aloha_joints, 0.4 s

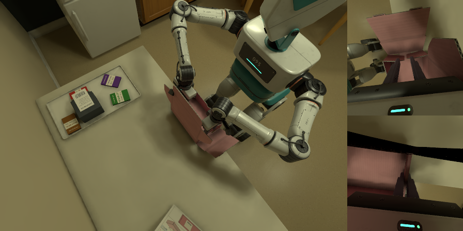R joints 109 29 -109 98 105 -78 65, 461 -114 809, 1 0 -100, 0 -100 0, 9. L joints 98 29 -85 96 -82 98 -22, 458 106 862, 0 0 -100, 100 0 0, 35. Torso joints 209. Base. Camera 794 265 1808, -22 -31 -92, -83 56 1
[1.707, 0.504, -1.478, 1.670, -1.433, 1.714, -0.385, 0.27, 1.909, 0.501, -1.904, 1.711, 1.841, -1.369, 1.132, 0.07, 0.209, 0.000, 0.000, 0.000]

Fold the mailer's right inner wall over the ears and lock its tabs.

[1.697, 0.500, -1.488, 1.666, -1.444, 1.707, -0.390, 0.28, 1.864, 0.515, -1.926, 1.716, 1.801, -1.335, 1.127, 0.00, 0.208, 0.000, 0.000, 0.001]
